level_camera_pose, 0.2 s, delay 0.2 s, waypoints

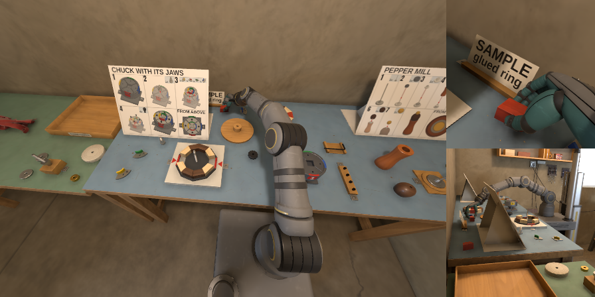R 8 550 683, -46 88 6, -7 -10 99, 21, tips 13 22 105, 18 55 105, 3 56 105. Base. Camera 1430, 0 81 59, 100 0 0
R502637421454588506493490599021t500500500i500500500m500500500 B500500500

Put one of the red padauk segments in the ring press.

R501628413453588499475488596005t503526489i499483494m500491496 B500499501
